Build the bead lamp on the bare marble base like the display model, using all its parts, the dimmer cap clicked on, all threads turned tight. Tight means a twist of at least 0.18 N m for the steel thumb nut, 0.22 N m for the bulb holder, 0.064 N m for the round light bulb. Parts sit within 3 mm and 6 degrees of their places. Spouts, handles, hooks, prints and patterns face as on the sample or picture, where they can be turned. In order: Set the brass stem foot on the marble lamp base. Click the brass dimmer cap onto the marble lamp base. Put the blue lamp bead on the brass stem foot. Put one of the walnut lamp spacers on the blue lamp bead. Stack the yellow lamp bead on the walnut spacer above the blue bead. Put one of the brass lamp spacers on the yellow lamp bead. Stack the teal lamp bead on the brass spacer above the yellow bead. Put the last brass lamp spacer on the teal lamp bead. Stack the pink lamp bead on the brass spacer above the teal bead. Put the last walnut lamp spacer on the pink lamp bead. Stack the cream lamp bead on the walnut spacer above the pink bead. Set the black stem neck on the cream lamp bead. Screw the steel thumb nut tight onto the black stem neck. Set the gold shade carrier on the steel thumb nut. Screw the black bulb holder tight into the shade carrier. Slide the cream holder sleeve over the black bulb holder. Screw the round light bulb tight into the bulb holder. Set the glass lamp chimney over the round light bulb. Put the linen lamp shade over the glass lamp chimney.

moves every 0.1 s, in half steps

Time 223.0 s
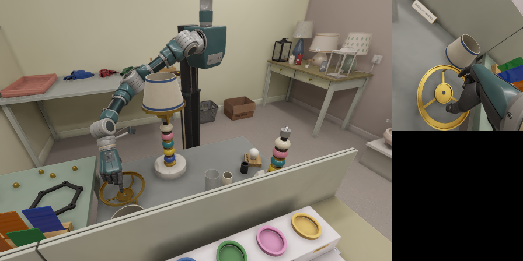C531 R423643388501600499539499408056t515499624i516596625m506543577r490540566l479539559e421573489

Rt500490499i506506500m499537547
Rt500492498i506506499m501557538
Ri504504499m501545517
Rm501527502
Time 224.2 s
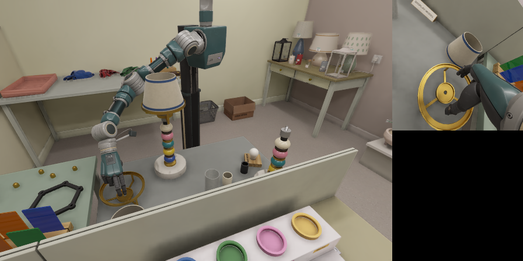C531 R424647388501600500539499408086t515496624i523597625m507598625r490540566l479539559e422574488

R504550503498504501500t500506500m500495500e532538489
R504554503t500505501i500495501m500497501r500500499e539544485
R504552503t500502500i500499500m500498500r499500500e541538480
R502544504500500500500m500499500
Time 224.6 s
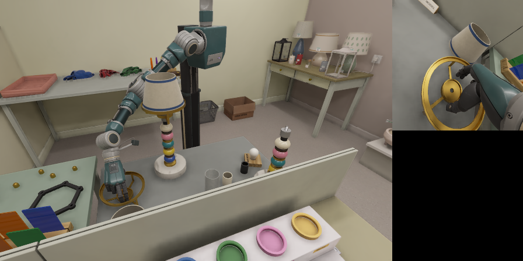C531 R424659388501600499537499407078t515500625i523593626m507594625r490540566l479539559e429581486

R502532504t500501500i500499500m500498500
R502518504t500507500i500493500m500492500
Rt500512500i500489500m500488500
Ri500490500m500488500
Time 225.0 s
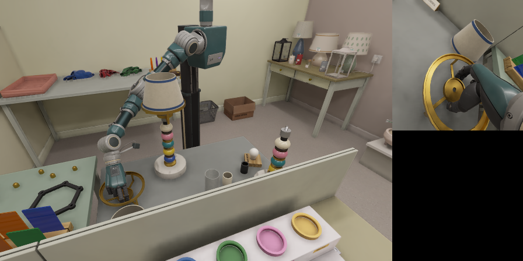C531 R424662388501600499537499407066t515505624i523586626m507587625r490540566l479539559e432583484

Rt500511500i500489500m500488500
R502502504t500501500i500500499m500499500
Rt501510500i500497500m500497500r501500499l500500499
Rt501520499i499493500m500494499r501500497l500500497
Rt501526498i499489500m499491499
